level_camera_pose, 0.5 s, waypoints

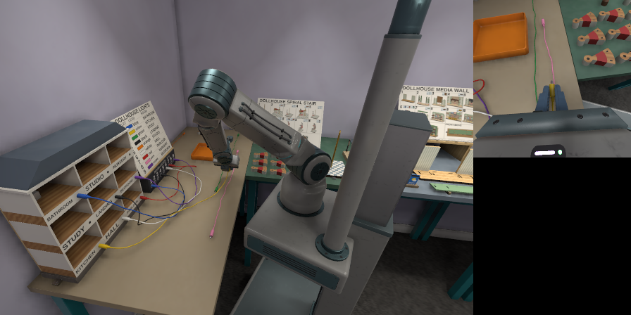R -24 563 910, 13 76 63, 98 0 -21, 10. Base. Camera 1426, 1 49 87, 100 -2 0
R494641477513576563598500479010 B500500500

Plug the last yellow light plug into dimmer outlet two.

R473639456481587546593500538000
